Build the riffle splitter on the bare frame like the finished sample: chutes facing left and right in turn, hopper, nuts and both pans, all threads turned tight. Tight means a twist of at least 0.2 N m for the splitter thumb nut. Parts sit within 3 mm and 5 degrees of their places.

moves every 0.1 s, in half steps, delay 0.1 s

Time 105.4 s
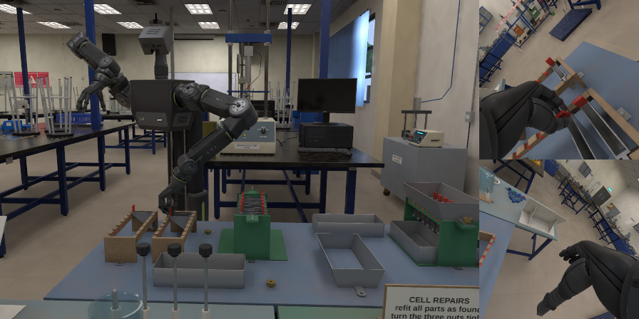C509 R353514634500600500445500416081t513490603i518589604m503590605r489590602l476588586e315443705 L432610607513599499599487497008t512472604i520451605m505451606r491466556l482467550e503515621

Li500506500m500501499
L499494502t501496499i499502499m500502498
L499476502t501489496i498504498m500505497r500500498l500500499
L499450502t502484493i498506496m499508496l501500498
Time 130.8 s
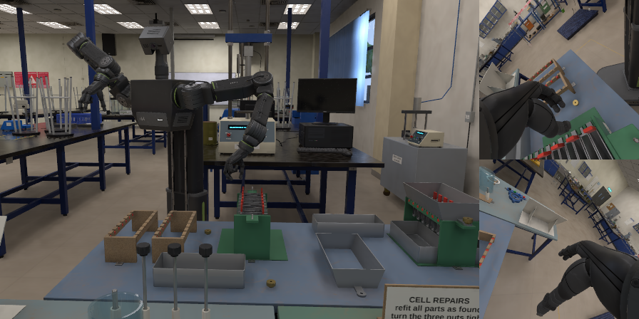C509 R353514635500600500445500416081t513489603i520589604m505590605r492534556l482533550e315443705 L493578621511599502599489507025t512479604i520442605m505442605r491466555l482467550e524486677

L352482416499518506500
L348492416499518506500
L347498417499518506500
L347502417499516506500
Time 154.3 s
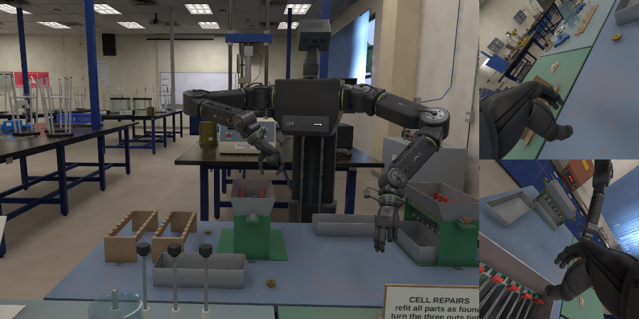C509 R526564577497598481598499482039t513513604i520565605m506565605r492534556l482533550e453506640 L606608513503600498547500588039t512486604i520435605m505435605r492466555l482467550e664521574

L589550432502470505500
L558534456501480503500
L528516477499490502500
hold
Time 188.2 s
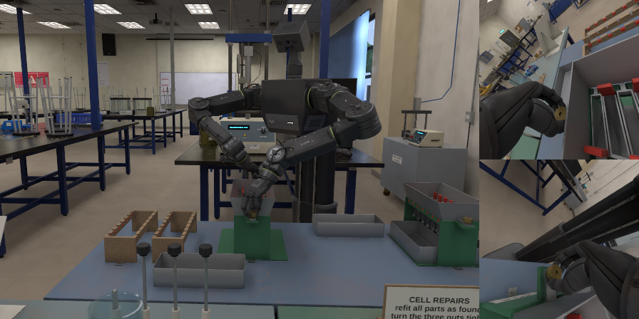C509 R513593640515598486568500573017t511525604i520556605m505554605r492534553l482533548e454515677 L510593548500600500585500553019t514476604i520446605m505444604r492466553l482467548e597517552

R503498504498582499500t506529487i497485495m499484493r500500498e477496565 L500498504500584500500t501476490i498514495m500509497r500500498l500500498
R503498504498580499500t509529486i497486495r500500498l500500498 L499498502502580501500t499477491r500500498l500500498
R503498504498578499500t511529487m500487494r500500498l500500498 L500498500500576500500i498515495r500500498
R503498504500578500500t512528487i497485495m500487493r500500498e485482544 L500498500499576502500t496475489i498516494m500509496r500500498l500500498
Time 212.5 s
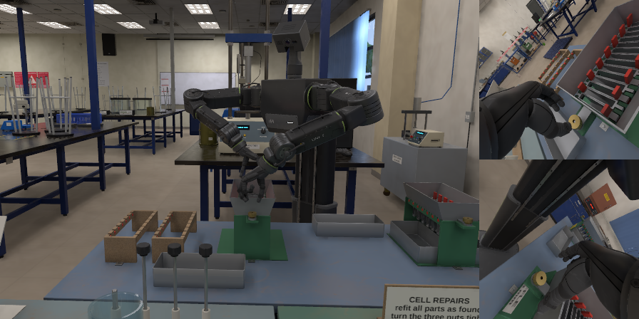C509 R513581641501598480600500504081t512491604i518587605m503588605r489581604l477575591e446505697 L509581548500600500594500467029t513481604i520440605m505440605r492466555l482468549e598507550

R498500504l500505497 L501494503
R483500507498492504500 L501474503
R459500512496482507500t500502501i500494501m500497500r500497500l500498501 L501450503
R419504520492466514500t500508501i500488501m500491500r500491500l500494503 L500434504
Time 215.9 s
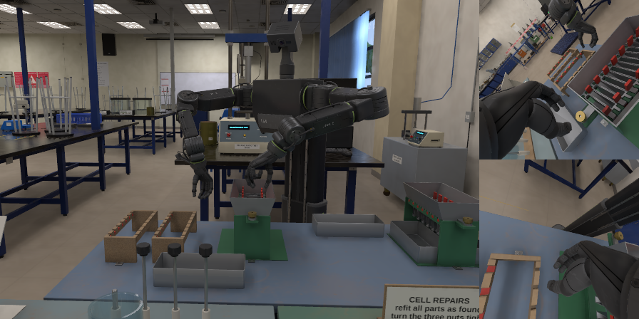C509 R457596614480592466556539573022t512522605i517556605m503557606r489558602l477559592e440508671 L516568546500600500598500480029t513481604i520440605m505440605r492466555l482468549e606503560

B522461571
B524458576
B525456579
B526455581
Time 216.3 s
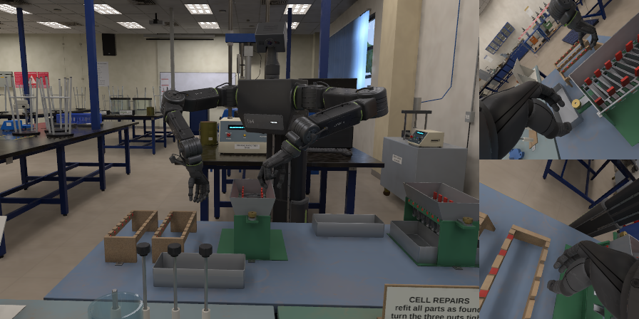C509 R455596599487592463540539583022t512522605i517556605m503557606r489558602l477559592e427508651 L527568544500600500600500500029t513481604i520440605m505440605r492466555l482468549e612503577

B527454583
B527454584
B526454583
B526455581
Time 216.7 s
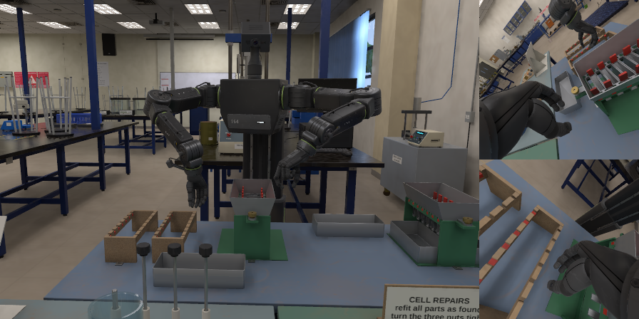C509 R457596582496592461519539590022t512522605i517556605m503557606r489558602l477559592e417508625 L539568545500600500597500525029t513481604i520440605m505440605r492466555l482468549e614503598

B525457578
B523459573
B521462567
B519466561
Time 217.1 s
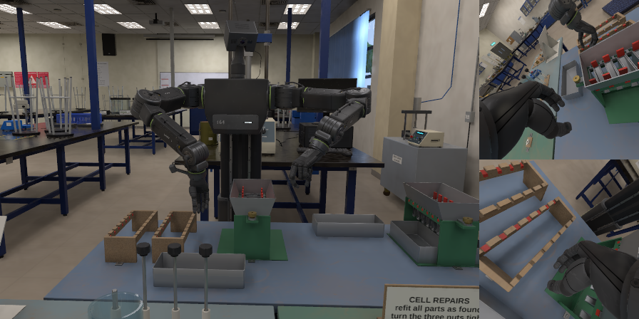C509 R462596565506592461498539592022t512522605i517556605m503557606r489558602l477559592e413508599 L550568549500600500589500546029t513481604i520440605m505440605r492466555l482468549e611503617

B517470555
B514474547
B511478538
B508483529
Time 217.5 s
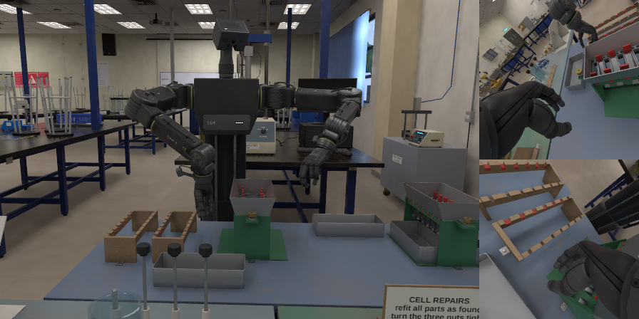C509 R468596555512592463483539590022t512522605i517556605m503557606r489558602l477559592e414508580 L557568553500600500580500560029t513481604i520440605m505440605r492466555l482468549e607503631

B505489519
B503495509
hold
hold
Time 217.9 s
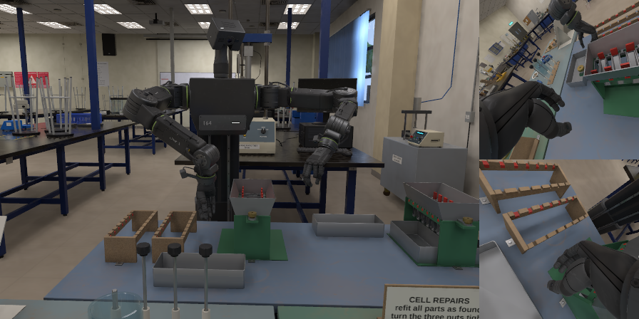C509 R470596551514592463477539589022t512522605i517556605m503557606r489558602l477559592e415507573 L560568555500600500576500565029t513481604i520440605m505440605r492466555l482468549e604503636

L501500503
hold
hold
R497514489497508501500
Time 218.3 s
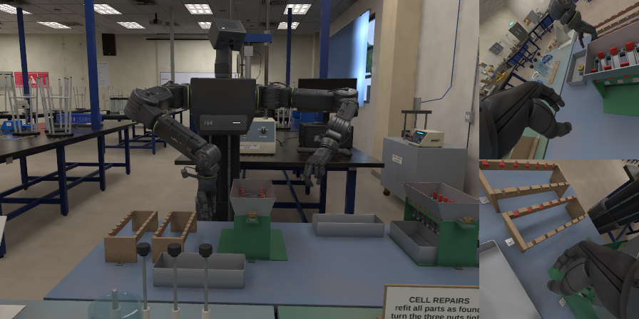C509 R471596551514592463477539589022t512522605i517556605m503557606r489558602l477559592e415508573 L561568555500600500576500565029t513481604i520440605m505440605r492466555l482468549e604503635

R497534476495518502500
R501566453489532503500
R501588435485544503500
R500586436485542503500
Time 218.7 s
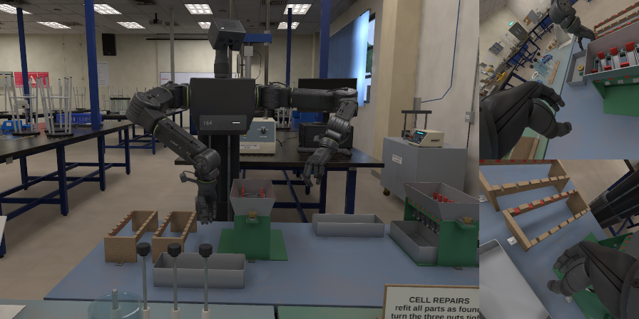C509 R470601547510591460484541590022t512522605i517556605m503557606r489558602l477559592e418511573 L560568555500600500576500565029t513481604i520440605m505440605r492466555l482468549e604503635

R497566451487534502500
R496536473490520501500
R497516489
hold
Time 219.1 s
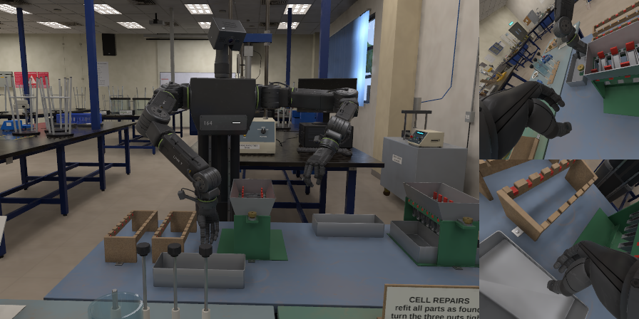C509 R470614538499588453503547588022t512522605i517556605m503557606r489558602l477559592e425521574 L560569555500600500576500565029t513481604i520440605m505440605r492466555l482468549e604503635

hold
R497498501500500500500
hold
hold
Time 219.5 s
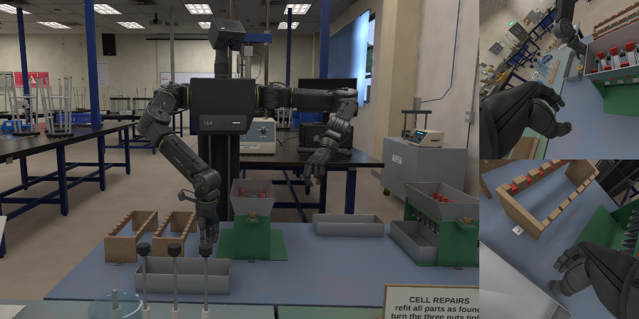C509 R470614537498588452504548587022t512522605i517556605m503557606r489558602l477559592e425522574 L560568555500600500576500565029t513481604i520440605m505440605r492466555l482468549e604503635

R484500491e503500499
R469502481e497502501
R449506464500502500500e494510503
R438514455e496522507
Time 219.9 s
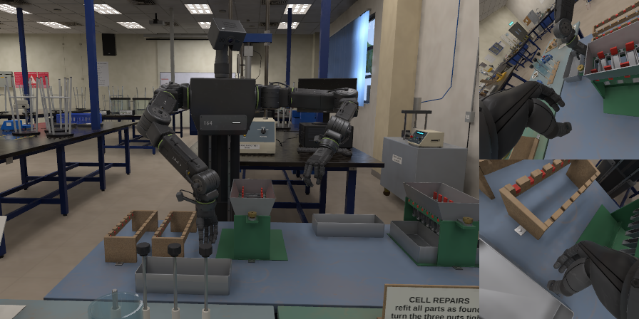C509 R468614536498588452504548588022t512522605i517556605m503557606r489558602l477559592e425522574 L560568555500600500576500565029t513481604i520440605m505440605r492466555l482468549e604503635

R447536463e511538513
R468554478t500502499i500498500m500498499r500498500l500498500e531552519
R488560493t501506499
R496552500t500503500m500497500r500497500l500498500
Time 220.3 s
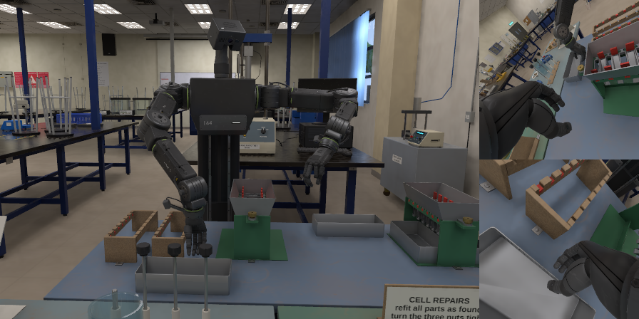C509 R460620529498588452504548588022t512522605i517556605m503557605r489557602l477558592e426527576 L560568555500600500576500565029t513481604i520440605m505440605r492466555l482468549e604503635

R498534504t500504500i500495500m500496500r500494500l500495500
R498518504t500503500m500496500l500495500
Rt500504500i500495500m500495500r500494500l500494500
Rt500504500i500495500m500495500r500494500l500494500
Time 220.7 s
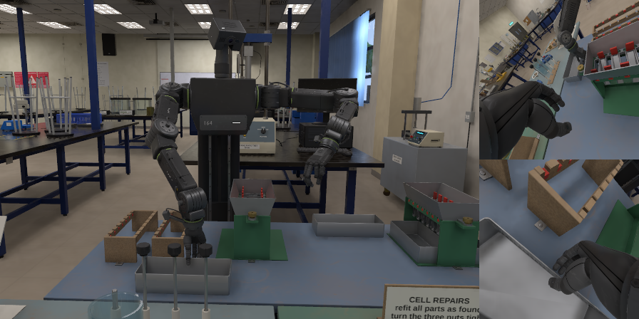C509 R460627528498588452504548588012t513527604i517551605m503552605r489551602l477553592e431533579 L560568555500600500576500565029t513481604i520440605m505440605r492466555l482468549e604503635

R498498504t500504500i500495500m500495500r500494500l500494500
Rt500501500i500495500m500495500r500494500l500494500
Ri500499500m500499500l500495500
R498498504t500507498i500497498r501498499
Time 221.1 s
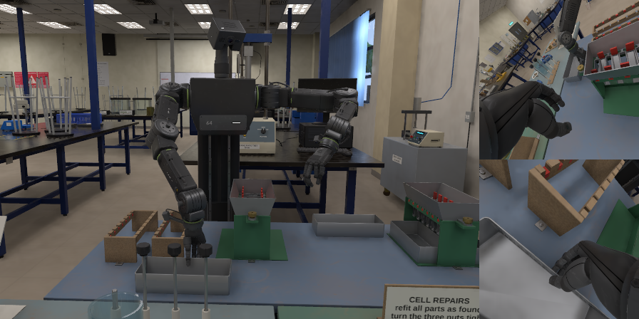C509 R460627528498588452504548588005t513529605i518547606m503547606r489545603l476546592e431533579 L560568555500600500576500565029t513481604i520440605m505440605r492466555l482468549e604503635

Rt501514495i500495497m500499498r501497499
R498494504t502517494i500493497m500497498
R498478504r500496498
R496454503t501513495i499492497
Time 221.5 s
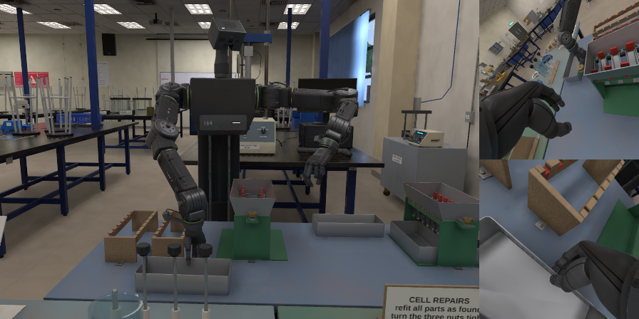C509 R460627529498588452504548588003t513531604i518546605m503547605r489545603l476543592e431533579 L560568555500600500576500565029t513481604i520440605m505440605r492466555l482468549e604503635

R494422503498498499500t501512496m500496498r501495498
R490398510498492499500t500511496i499490496r501497499e436418472
R470394530498474499500i499489496r500499500e414406479
R450400550500454500500e401406490
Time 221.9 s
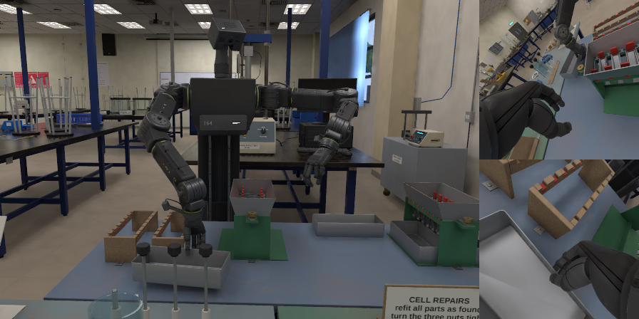C509 R460617529499588452503548588002t514532604i518548606m503547605r490542602l476543592e423525575 L560568555500600500576500565029t513481604i520440605m505440605r492466555l482468549e604503635

R432414575500434500500e388410506
R427422590500422500500
R427438606500416500500e384444535
R433450616500414500500t498512496e389464545
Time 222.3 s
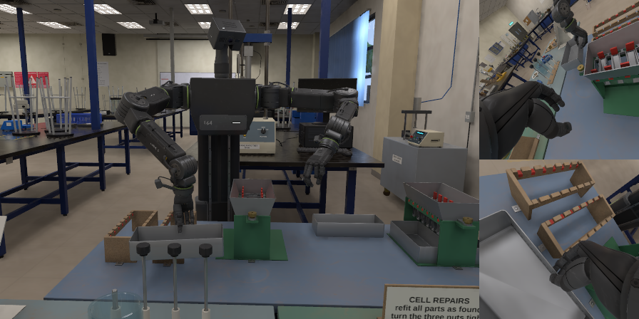C509 R451602539514588454474548584002t514532604i517548606m503546604r489542602l477543592e405509575 L560568555500600500576500565029t513481604i520440605m505440605r492466555l482468549e604503636

R444464624500414500500e401474549
R462474629500412500500e425476542
R488486632500412500500e455484528 Le498502495
R515494633500412500500e485494510 Le498502495
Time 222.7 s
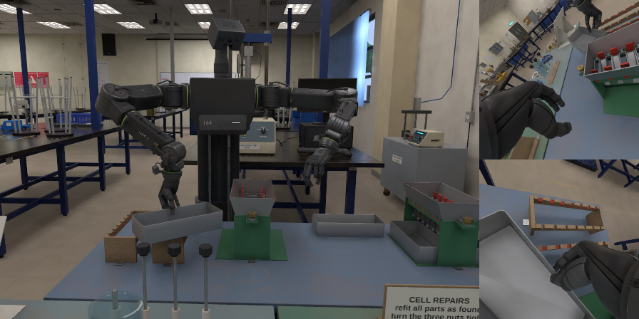C509 R441595559534588467437548561002t513532604i517548606m503547604r489542602l477543592e387503583 L560568555500600500576500565029t513481604i520440605m505440605r492466555l482468549e604503635

R541504627500414500500e515506490
R561510619501420498500e545514472
R576514607501428498500
R580520596501436498500
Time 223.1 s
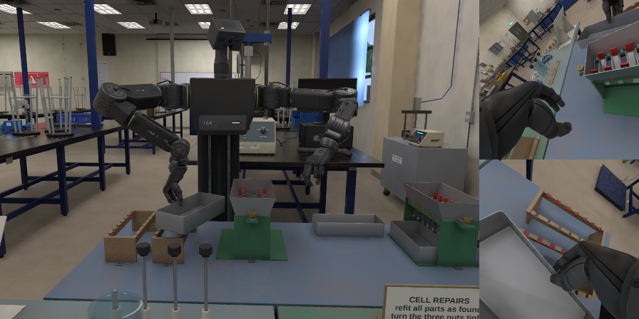C509 R447595581546588487415547523002t513532604i517548606m503547604r489542602l477543592e388503582 L560568555500600500576500565029t513481604i520440605m505440605r492466555l482468549e604503635

R567538570499454497500
R548558546499472497500
R527568521
R513564509501496498500m501497499r501497499
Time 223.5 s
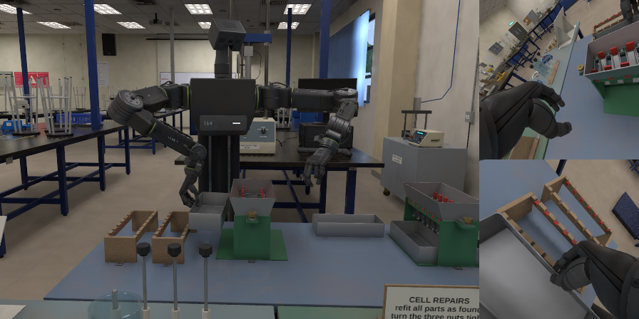C509 R459602595547588502412547496002t513532604i517547606m503547604r489543603l477543592e402510576 L560568555500600500576500565029t513481604i520440605m505440605r492466555l482468549e604503635

R504542502
hold
hold
hold
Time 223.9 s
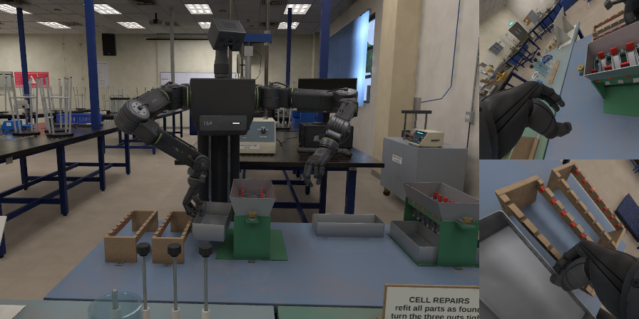C509 R461611596547588503412547495002t513532604i517548606m504547605r490542602l477543592e407517576 L560568555500600500576500565029t513481604i520440605m505440605r492466555l482468549e604503635

hold
R499498502499500497500
R499498502499498497500
R511500501498494495500
R520500501498490492500
